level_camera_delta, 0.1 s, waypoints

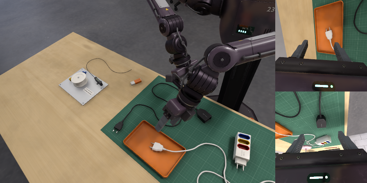R 150 613 516, 30 82 -49, 85 0 53, 90. L 16 567 336, -52 84 -14, 68 51 53, 70. Base. Camera 1584, -11 74 66, 99 15 0

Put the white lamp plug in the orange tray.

done
